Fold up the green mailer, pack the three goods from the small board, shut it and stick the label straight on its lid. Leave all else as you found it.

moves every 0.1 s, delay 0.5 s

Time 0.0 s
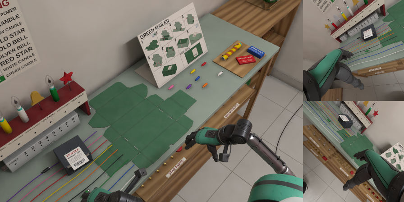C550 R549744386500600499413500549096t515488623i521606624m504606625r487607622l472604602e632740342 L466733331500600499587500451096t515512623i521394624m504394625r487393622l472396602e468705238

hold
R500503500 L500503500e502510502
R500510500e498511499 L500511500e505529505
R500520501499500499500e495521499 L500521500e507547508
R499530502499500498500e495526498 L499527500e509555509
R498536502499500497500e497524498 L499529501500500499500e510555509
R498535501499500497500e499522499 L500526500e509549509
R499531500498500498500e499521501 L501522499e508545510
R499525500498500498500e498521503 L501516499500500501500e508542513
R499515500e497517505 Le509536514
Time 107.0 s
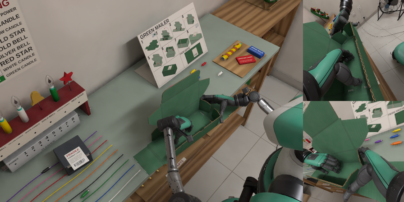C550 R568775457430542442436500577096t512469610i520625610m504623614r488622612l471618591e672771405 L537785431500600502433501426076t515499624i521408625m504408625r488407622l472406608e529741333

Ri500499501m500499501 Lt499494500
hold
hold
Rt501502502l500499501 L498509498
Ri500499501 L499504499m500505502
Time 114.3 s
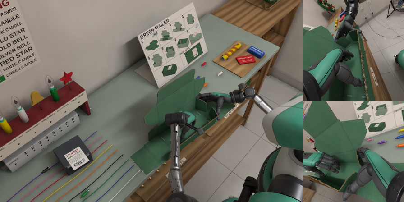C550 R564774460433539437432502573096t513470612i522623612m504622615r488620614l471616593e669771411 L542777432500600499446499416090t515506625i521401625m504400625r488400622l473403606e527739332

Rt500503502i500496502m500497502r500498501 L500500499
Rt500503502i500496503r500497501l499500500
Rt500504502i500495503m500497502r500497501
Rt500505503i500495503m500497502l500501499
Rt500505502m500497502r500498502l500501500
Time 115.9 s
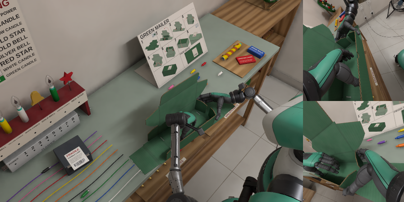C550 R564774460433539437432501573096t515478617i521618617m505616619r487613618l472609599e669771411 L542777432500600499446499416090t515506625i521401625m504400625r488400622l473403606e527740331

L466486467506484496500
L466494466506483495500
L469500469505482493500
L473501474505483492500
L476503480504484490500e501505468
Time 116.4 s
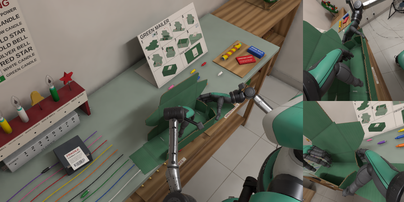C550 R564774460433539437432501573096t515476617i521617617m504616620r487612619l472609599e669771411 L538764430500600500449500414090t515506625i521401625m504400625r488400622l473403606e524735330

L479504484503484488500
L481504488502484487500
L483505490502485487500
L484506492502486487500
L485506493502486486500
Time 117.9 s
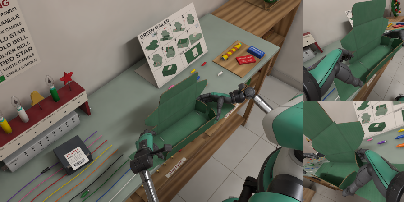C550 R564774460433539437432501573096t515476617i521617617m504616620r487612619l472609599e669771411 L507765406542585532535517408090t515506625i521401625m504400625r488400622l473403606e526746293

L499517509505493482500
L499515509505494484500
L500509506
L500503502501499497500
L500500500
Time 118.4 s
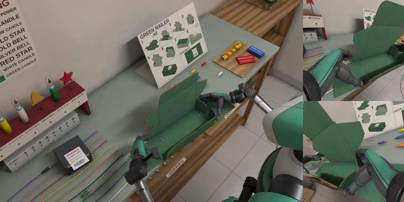C550 R564774460433539437432501573096t515476617i521617617m504616620r487612619l472609599e669771411 L503770407557569545556508418090t515506625i521401625m504400625r488400622l473403606e530750292

hold
hold
Lt500502500i500497499m500499500
Lt500510497i500488495m500493497r500496499l499496498
Lt499520492i500478489m500483493r500488496l499491495
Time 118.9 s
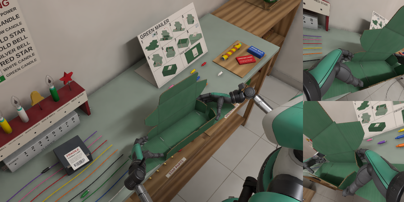C550 R564774460433539437432501573096t515476617i521617617m504616620r487612619l472609599e669771411 L503775411566553554563500423090t515506625i521401625m504400625r488400622l473403606e533755295

Lt501526485i500479487m500474486r500477489l498483489
Lt500521485i500481486m500480488r500475485l497477482
Lt499512490r500482488l497478481
Lt499505494i500493495m500493495r500491493
Lt500502497r500496497
L501500500t500498501i500500501m501500501r500500501l501501501
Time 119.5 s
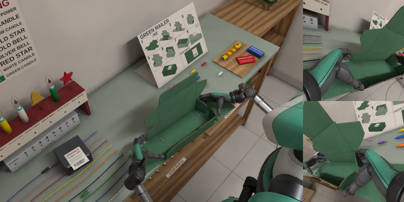C550 R564774460433539437432501573096t515476616i521617617m504616620r487612619l472609599e669771411 L503775411566553554563500423096t515519620i521385619m504390621r487393619l473400604e533755295

L507503505t500492507i500507506m501508507r500507506l502508509
L516509512t500488510i500512510m500513510r500512510l502511511
L519508514500501500500t500488508i500514510m500513509r500513509l501512510
L514503510t500491505i500514509m500513508r500512508l500511508
L506498504t500500501i500514508m500512507r500512507l500510507
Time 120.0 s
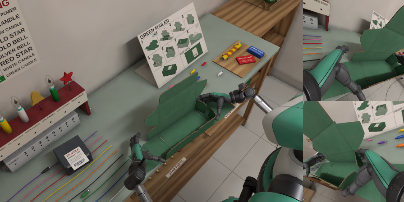C550 R564774460433539437432501573096t515476616i521617617m504616620r487612619l472609599e669771411 L503775411566553554563500423096t515536607i521370607m503370609r487370605l470376585e533755295

Rt501500500 Lt501509494i500499499m500512505r500511506l500510506
L500499500m500512502r500511503
L499499500m500511501r500511501l501506503
L499498499t500492504i500509504m500500501r500502500l500497499
L499498499t501478511i500518507m500500501
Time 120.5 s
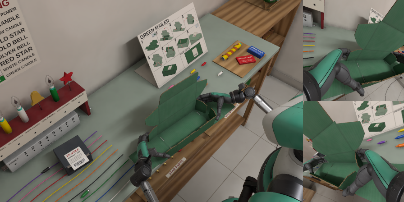C550 R564774460433539437432501573096t514476616i521617617m504616620r487612619l472609599e669771411 L510777415566553553563500422096t514523617i521388621m504389623r487388618l472394601e534756297

L499498499t502467514i499524508m500504501
L499499499i499518505m500510500
L499499499t500478505i500520505m500511500r500502500l500501501
Rt499498498i500503498m500505496r500506496l500508494 L499499498t499483501i500518503m500508499r500506500l500505503
Rt498497498m500506496 L499499498t499477502i500524499m500517498r500510500l501508504
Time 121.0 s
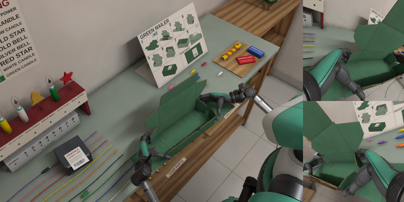C550 R564774460433539437432502573096t515476616i521617617m504616620r487612619l472609599e669771411 L509777415566553553563500422096t514530612i521388620m504398626r487399622l472400605e534756297

Rt499497498i500503498r500506495l500508494 L499499499t500473502i500523495m500516498r500513500l501511505
Rt501498499r500506496 Lt501478500i500513495m500514498r500515500l501514503
Lt502473492i500517495m501518498r500517500l500516502
Lt500503498i500495501m500505501r500514500l499514501
Rt501500500 L501499500r500511500
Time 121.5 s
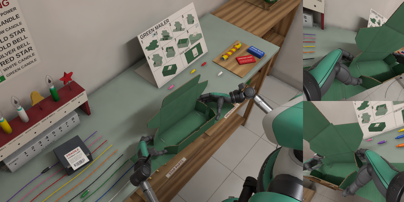C550 R564774460433539437432502573096t515475616i521619616m504617618r487614617l472613596e669771411 L509776414566553553563500422068t515495625i521415628m504410626r488401622l472401605e534756297

Ll500506500
hold
hold
hold
hold
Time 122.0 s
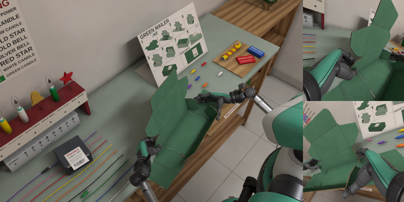C550 R564774460433539437432502573096t515472614i521621615m504621616r487622612l472617593e669771411 L509776414566553553563500422018t516467623i521436624m504432624r488423622l472422610e534756297

L500499501
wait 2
L501500500
L502500501
hold
L502500502
L503500502
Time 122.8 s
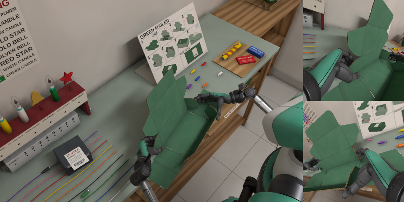C550 R564774460433539437432502573096t515472614i521621615m504621616r487622612l472617593e669771411 L509776415566553553563500422034t515478624i521429625m504429625r488428622l472426609e534756297

L504499503
L504499503
L503499503
L503500503
L504500503
Rt500501500 L505500504i501501501
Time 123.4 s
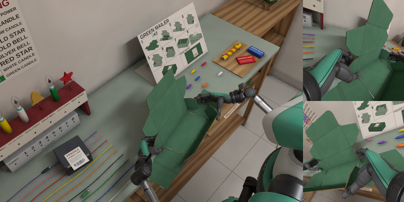C550 R564774460433539437432502573096t515472614i521621615m504621616r487622612l472617593e669771411 L510776415566553553563500422034t515478624i521429625m504429625r488428622l472426609e534756297

L506499504
L506499504
L506500504
L507500505
L508500506
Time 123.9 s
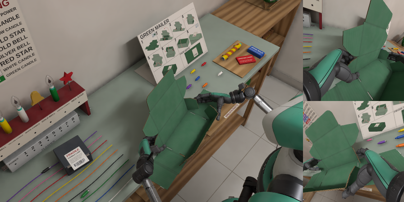C550 R564774460433539437432502573096t515472614i521621615m504621616r487622612l472617593e669771411 L511776417566553553563500422034t515478624i521428625m504429625r488428622l472426609e534756298

Rt501499500 L509499507i500500499
L509500507
Rt502499500 L509499507
Rt502499499 L510500508
Rt502500499 L513500510i499500500
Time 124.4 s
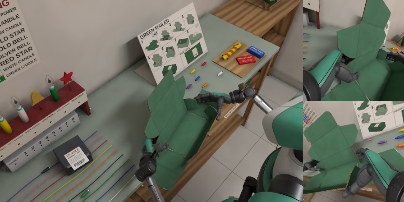C550 R564774460433539437432502573096t514473614i521621615m504621616r487622612l472617593e669771411 L514776419566553553563500422034t515478624i521429626m504429625r488428622l472426609e535757299

L514501511
L513501511
L509500507
hold
hold
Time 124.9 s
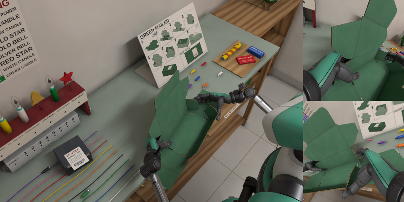C550 R564774460433539437432501573096t515472614i521621615m504621616r487622612l472617593e669771411 L519776423566553553563500422034t515478624i521429625m504429625r488428622l472426609e536758301

Rt504499500 Li501501500
hold
R504497505t502500500i500494504m500494504r500494504l500494505
R511493513i500488508m500488508r500488508l500489509
R514488519503497500500t499500500i500488508m500488508r500487508l500489508
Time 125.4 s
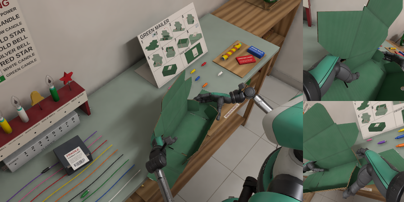C550 R564774460433539437432502573096t513473614i521621615m504621616r487622612l472617593e669771411 L524776427566553553563500422034t515478624i520428625m504429625r488428622l472426609e537759303

R512485519509493500500i500487507m500487506r500487506l500490506
R507485515513489499500i500486504m500487502r500487502l500490506
R503486509515487499500i500486502m500487501r500488501l500494504
R500487506515486499500m500488500r500488500
R499488504515486499500i500491500m500488500r500488500l500496502
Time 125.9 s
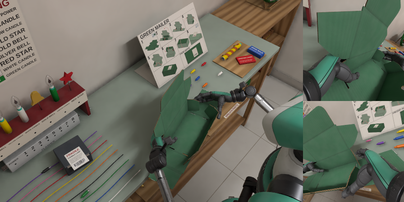C550 R566773462433539437432502573096t516473614i521616618m504616620r487617616l472611598e669770412 L524776427566553553563500422034t515478624i521429625m504429625r488428622l472426609e537759303

R499488504515486499500t500502501i500499500m500501500r500494500l500495502
R499489503515486499500t500510505i500495501m500501500r500497500l500495502
R499489503515486499500t500499500i500498500m500497500r500498500l500499501
R498489502515486499500t500502502i500496500m500495500r500496500l500496501
R498490501515486499500t500505504i500497500m500495500l500495501
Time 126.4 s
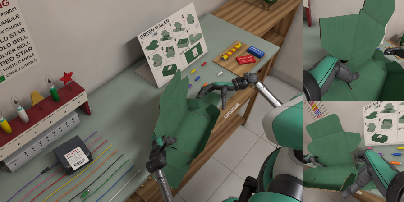C550 R570767469447555435418487556096t515472614i521595625m504594625r487595622l473597606e668766428 L524776427566553553563500422034t515478624i521429625m504429625r488428622l472426609e537759303

R497491499515486500500t500509505i500496500m500496500
R496492497514486500500t500509505
R495492496514485500500t500509504l499503499
R494493495514484499500t500512504
R493495493513484499500t500514503
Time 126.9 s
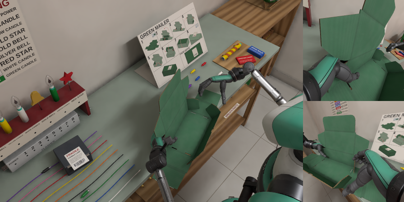C550 R570762471462571440408478532096t515475616i521589626m504590625r487588621l473592608e666762437 L524776427566553553563500422034t515478624i521429625m504429625r488428622l472426609e537759303

R492496491513484499500t500512501
R491498489512484500500t500511500l499506498
R490499488512484500500t500509499
R490500486511483499500t500506501i500496500m500497500
R489500485511483499500t501520500i500488499m500493499l499504499
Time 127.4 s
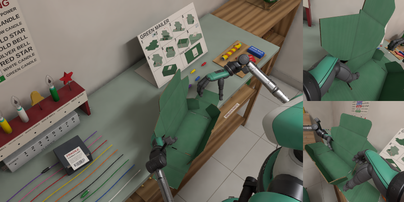C550 R568759469479586454403475497080t515491624i521585626m504586625r487586622l474584611e662755448 L524776427566553553563500422034t515478624i521429625m504429625r488428622l472426609e537759303

R489500484511483499500t500502500i500501500m501500500l499502499
R488501484511483500500t500511499i500498500m500499500
R489501484511483500500t499493499i500507500m500504500l499501499
R489501484511483500500l499500500
R489501484511483499500m500502500
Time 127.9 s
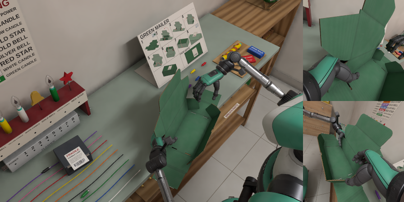C550 R564759465490594467408479468064t515506625i521585626m504585625r487586622l474586610e657751453 L524776427566553553563500422034t515478624i521429625m504429625r488428622l472426609e537759303

R489501484511483499500l500499500
R489501484511483499500
R492500487508486500500
R496500493504493500500
hold
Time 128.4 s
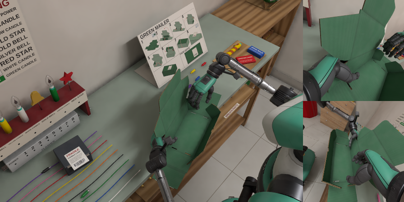C550 R558760457499599487424491436059t515510624i521584625m504585625r487586622l472588609e646747458 L524776427566553553563500422034t515478624i521429625m504429625r488428622l472426609e537759303

hold
R500499500
hold
hold
R501499500
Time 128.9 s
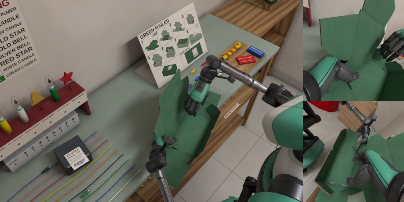C550 R554760451502600501440502420061t515509624i521585625m504585625r487586622l472587609e639746459 L524776427566553553563500422034t515478624i521429625m504429625r488428622l472426609e537759303

R501498499
R501498498
hold
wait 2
R500522502500496500500
R499545503500492500500
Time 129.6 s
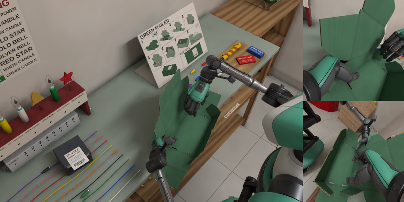C550 R555760451502600500439501420061t515509624i521585625m504585625r487586622l472587609e640746459 L524776427566553553563500422034t515478624i521429625m504429625r488428622l472426609e537759303

R499556503500491500500
R499551503500493500500 L499500500
R499541502 L496501496499499500500
R500531500 L493501491499498499500
R501516499 L492500490498493495500
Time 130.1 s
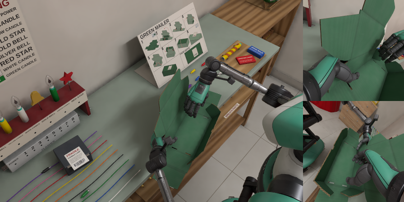C550 R555765451502600500442501418061t515509624i521585625m504585625r487586622l472587609e640747458 L524776427566553553563500422034t515478624i521429625m504429625r488428622l472426609e537759303

R502512499501499499500 L493498492497488492500
Ri501502501m500502501 L493499495496486490500
Ri501503501m500503501 L494498497496485490500
L496497497495485490500
R502512500i501504501 L497498496495485490500
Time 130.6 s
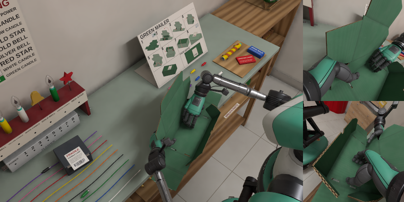C550 R554784452500600500449500414060t515509624i521584625m504584624r487586622l472587609e641752454 L522776424566552554564499423034t515478624i521429625m504429625r488428622l472426609e536759302

Rm500504502 L496498497496485490500
L496498497496486491500
Ri502504500m500504501 L497498499497491494500
Ri502505500
Rt500499501m500505501
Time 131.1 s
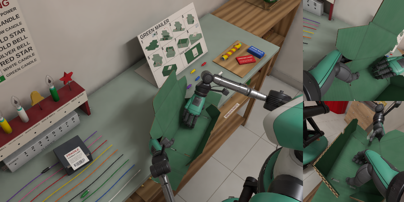C550 R554784452500600499450499414060t515508624i520584625m504584625r487586622l472587609e641752454 L520775422559546567580482443034t515478624i521429625m504429625r488428622l472426609e538760297

R502512499501500498500
Rt500499501i502505500
hold
Rm500505501
Ri501505500
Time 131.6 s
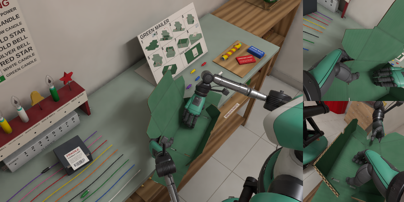C550 R554784452500600499449499414060t515509624i521584625m504584625r487586622l472587609e641752454 L518774421552544573585471457034t515478624i521429625m504429625r488428622l472426609e541762296

Rm500506501 L498500502
Rt500498499
Ri501505500
hold
Rt501497500
Rm499506502
Ri500505501 L499501501t500495500i500504500m500504500r500505500l500505500
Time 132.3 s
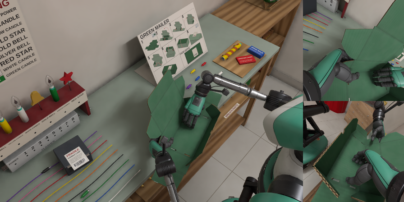C550 R554784452500600500449500414060t515509625i521585625m504584625r487586622l472587609e641752454 L518774421552544573585471457034t515478624i521429625m504429625r488428622l472426609e541762296

L498501502
Lt500495500i500504500m500504500r500505500l500505500
Ri500505500 L497500502t500495500i500504500m500504500r500505500l500505500
Rm500507501 Lt500496500i500504500m500504500r500505500l500505500
L497501501t500496500i500504500m500504500r500505500l500505500
Ri501505499 L498501501t500496500i499500500m500504500r500505500l500506500
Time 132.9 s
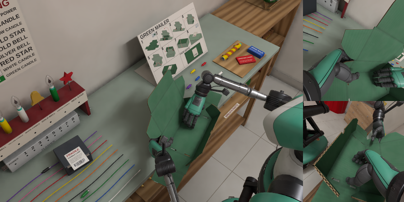C550 R554784452500600500449499414061t515509624i521585625m504585625r487586622l472587609e641752454 L518774421552544573585471457033t515477624i521430625m504429625r488429622l472427609e541762296

Lt500496500m500504500r500505500l500506500
Lt499496500m500504500r500505500l500506500
R501512499t500498501i500502500 Lt499495500i500499500m500499500r500505500l500506500
R501508499m500508502 Lt500495500m500499500r500500499l500506500
R501500499i500501500 Lt500495500r500499500
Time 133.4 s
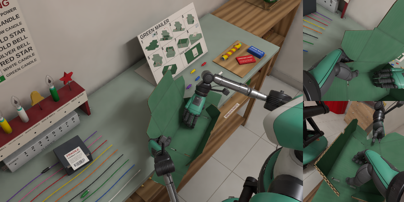C550 R554784452499600499449499414062t515508624i521585626m504585625r487586622l472587609e641752454 L517774422552544573585471457019t515470624i521435625m504436625r488437622l472436609e541762297

R501496500 Lt500495500
Rt500504500i499497500m500501501 Lt500495500
Rt501517498i499490500m500492498 Lt500496499i500503500m500502500r500501500l501493500
Rt502530495i499483499m500486497 Lt502486494i500509498m500505499r500503499l501494500
Rt500497499i501500500m500499499 L500500500t503475487i500516495m501509497r500504498
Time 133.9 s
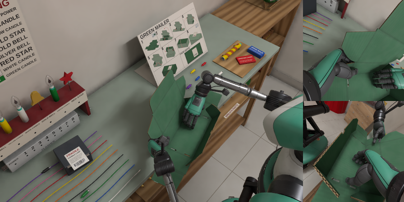C550 R554784452500600500449500414063t515508625i522588625m504584625r487586622l472587609e641752454 L517774422552544573585471457012t515463625i521434625m504438625r487442622l472445610e541762297

R500499500t499490500i500503500m500501500r500497500l500498500 Lt504469482i499518493m501510496r501505498l500500499
Rt499481502i500509501m500506501r500499500l500501500 Lt503473484l500502499
Ri500504500r500501500l500501500 Lt503474485m500509496
Rr500501500l500501500 L501500499i500517493m500509496
Rt500499500r500501500
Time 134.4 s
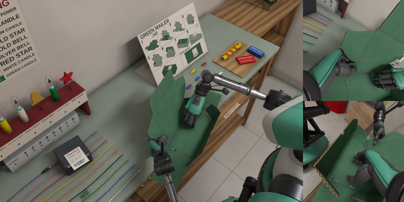C550 R554783452501600500450501414045t516521624i521580625m504582625r487586622l472587609e641751455 L517774422552544573585471457002t515455623i521437625m504440625r487442622l473442610e541762297

hold
hold
R501500499500503500500 L498500503500503500500
R502500498500506500500 L495500507500507500500e488491508
R502500498500507500500 L493500510500509500500e485489512
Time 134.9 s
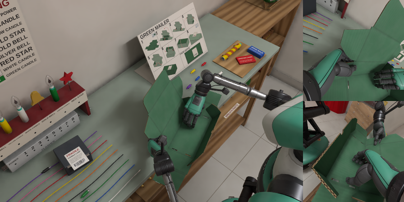C550 R554783452501600500450501414062t515508624i521585625m504586625r487586622l472588609e641751455 L517774422552544573585471457000t516452622i520439625m504442625r488444621l473443609e541762297

R501500498500507500500 L492499511500509500500e487490514
R501500500500507500500 L493499513500508500500e490492518
R502500502500507500500 L494499516500507500500
R502500506500507500500 L496500518500506500500
R501500509500507500500 L496500518500506500500
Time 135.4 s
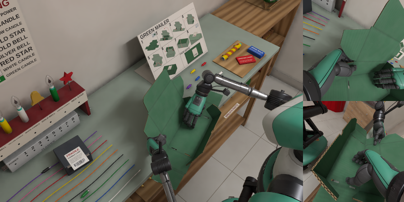C550 R554783452501600500444501417062t515508624i521585625m504586625r487586622l472587609e643752454 L515774424557544569582471451000t516452622i520439625m504442625r488445621l473443609e537759299

R501500511500507500500 L496499518500506500500
R502500510501507500500 L496499516500505500500
R502500507 L498499511500503500500
hold
hold
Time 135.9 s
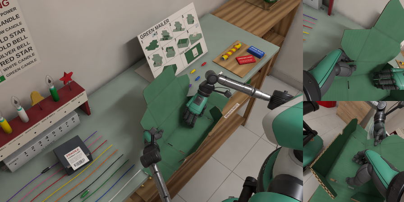C550 R555783453502600500435501424062t515508624i521585625m504586625r487586622l472587609e646752454 L513774431565543562576471441000t516452622i520439625m504442625r488445621l473443609e534756308

hold
Lt502475486i500518493
hold
R499500501 L498500501
R498500501 L496500503
